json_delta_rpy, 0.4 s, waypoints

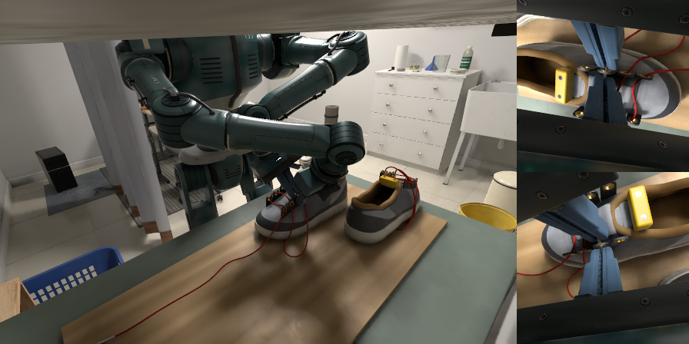R 432 2 106, -54 4 -84, -1 100 6, 2. L 396 -1 112, 19 38 -91, -5 -92 -40, 2. Base. Camera 832 -354 447, -77 46 -45, 53 85 -6

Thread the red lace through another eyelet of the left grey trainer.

{"right": {"position": {"x": 0.5, "y": 0.1, "z": 1.5}, "rotation": {"roll": 0.0, "pitch": 0.0, "yaw": -0.1}, "grip": 0.11}, "left": {"position": {"x": -1.1, "y": -0.4, "z": 0.4}, "rotation": {"roll": -0.1, "pitch": 0.0, "yaw": 0.0}, "grip": 0.00}, "base": {"forward": 0.1, "left": 0.1, "turn_left": 0.0}}
